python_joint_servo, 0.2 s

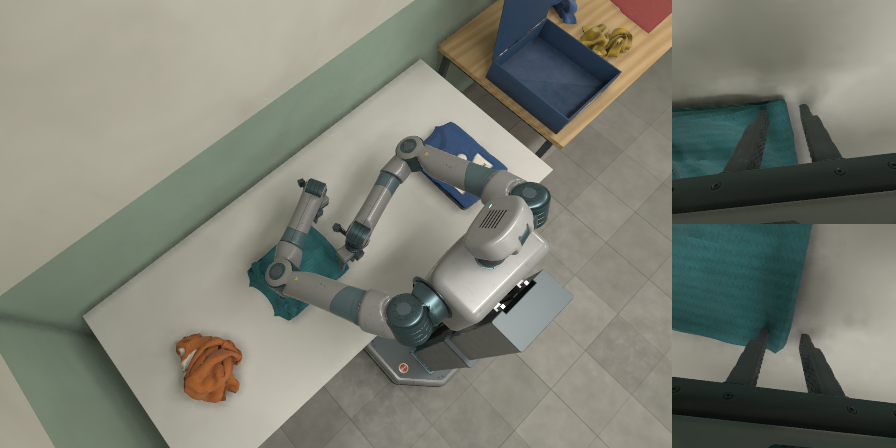R joints 66 0 -104 104 60 -73 108, 387 163 825, 0 18 -98, 1 -98 -18, 44. L joints 60 26 -81 89 59 -94 62, 607 165 824, 0 18 -98, 1 -98 -18, 44. Torso joints 803. Base. Camera 88 472 2425, 26 -23 -94, -66 -75 -1
right.servo_j([1.159, 0.006, -1.823, 1.812, 1.045, -1.266, 1.891])
right.gripper.move(0.044)
left.servo_j([1.052, 0.453, -1.409, 1.546, 1.022, -1.645, 1.084])
left.gripper.move(0.044)
torso.move(0.803)
base.move(0.000, 0.000, 0.000)

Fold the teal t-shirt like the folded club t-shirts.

right.servo_j([1.151, 0.004, -1.827, 1.803, 1.038, -1.260, 1.887])
left.servo_j([1.045, 0.451, -1.411, 1.538, 1.016, -1.637, 1.080])
